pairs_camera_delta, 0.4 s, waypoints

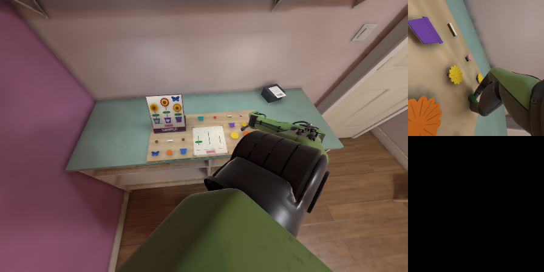R 351 -89 923, 52 38 76, -9 -87 49, 4, tips 14 32 124, 16 58 125, 6 44 70, -10 40 61. Base. Head -46 57. Camera 756, 0 -54 -84

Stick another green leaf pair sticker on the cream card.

position x=-1 y=-2 z=-4 rotation rx=+0.2 ry=+0.1 rz=-0.1 grip=-4 thumb thumb_x=+1 thumb_y=+5 thumb_z=-1 index index_x=+1 index_y=-6 index_z=-2 middle middle_x=+0 middle_y=+0 middle_z=-5 ring ring_x=+0 ring_y=+1 ring_z=-3 | base forward=+0 left=+0 turn_left=+0.0
